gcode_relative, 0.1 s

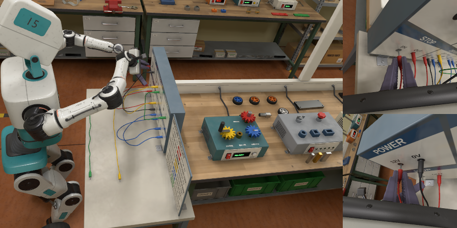R 656 151 234, 68 45 -59, -15 -69 -70, 11. L 658 167 94, 44 -68 -58, -15 -69 71, 11. Base. Camera 116 -1151 1204, 37 63 -68, 91 -39 13

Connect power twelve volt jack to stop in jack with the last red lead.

T1 G91 G1 X5.0 Y-1.3 Z-0.3 A0.0 B0.0 C0.0 S0.0
T2 G91 G1 X3.6 Y-0.6 Z0.3 A0.0 B0.0 C0.0 S0.0
M100 (base) -0.3 0.0 0.0
